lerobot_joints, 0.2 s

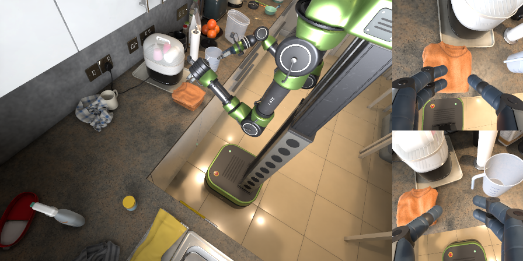R joints 0 -23 138 43 -73 85, 449 -146 1170, 65 2 -76, -9 -99 -10, 45, tips 0 -32 145, 12 31 146, -12 31 146. L joints -4 -4 120 51 -85 92, 508 77 1141, 45 -23 -86, -8 -97 21, 30, tips 0 24 146, 12 -24 147, -12 -23 147. Torso joints 838. Base. Camera 92 821 1903, 23 -49 -84, -84 -54 9
{"right_j1.pos": 0.0, "right_j2.pos": -22.7, "right_j3.pos": 138.0, "right_j4.pos": 43.0, "right_j5.pos": -73.3, "right_j6.pos": 85.2, "right_grip.pos": 36, "right_thumb_x.pos": 0.0, "right_thumb_y.pos": -31.7, "right_thumb_z.pos": 145.4, "right_index_x.pos": 11.5, "right_index_y.pos": 30.8, "right_index_z.pos": 146.4, "right_middle_x.pos": -11.5, "right_middle_y.pos": 30.7, "right_middle_z.pos": 146.3, "left_j1.pos": -4.3, "left_j2.pos": -4.5, "left_j3.pos": 120.3, "left_j4.pos": 51.0, "left_j5.pos": -84.8, "left_j6.pos": 92.3, "left_grip.pos": 24, "left_thumb_x.pos": 0.0, "left_thumb_y.pos": 24.0, "left_thumb_z.pos": 145.8, "left_index_x.pos": 11.5, "left_index_y.pos": -23.6, "left_index_z.pos": 146.8, "left_middle_x.pos": -11.5, "left_middle_y.pos": -22.9, "left_middle_z.pos": 146.9, "t1.pos": 838.4, "forward.pos": 0.0, "left.pos": 0.0, "turn_left.pos": 0.0}

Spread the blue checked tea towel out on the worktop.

{"right_j1.pos": -0.9, "right_j2.pos": -21.6, "right_j3.pos": 137.7, "right_j4.pos": 42.5, "right_j5.pos": -71.5, "right_j6.pos": 81.6, "right_grip.pos": 36, "right_thumb_x.pos": 0.0, "right_thumb_y.pos": -31.6, "right_thumb_z.pos": 145.4, "right_index_x.pos": 11.5, "right_index_y.pos": 30.7, "right_index_z.pos": 146.4, "right_middle_x.pos": -11.5, "right_middle_y.pos": 30.5, "right_middle_z.pos": 146.3, "left_j1.pos": -3.9, "left_j2.pos": -5.0, "left_j3.pos": 123.8, "left_j4.pos": 46.1, "left_j5.pos": -85.4, "left_j6.pos": 85.5, "left_grip.pos": 24, "left_thumb_x.pos": 0.0, "left_thumb_y.pos": 24.0, "left_thumb_z.pos": 145.7, "left_index_x.pos": 11.5, "left_index_y.pos": -24.0, "left_index_z.pos": 147.1, "left_middle_x.pos": -11.5, "left_middle_y.pos": -22.8, "left_middle_z.pos": 147.0, "t1.pos": 838.5, "forward.pos": 0.0, "left.pos": 0.0, "turn_left.pos": 0.0}
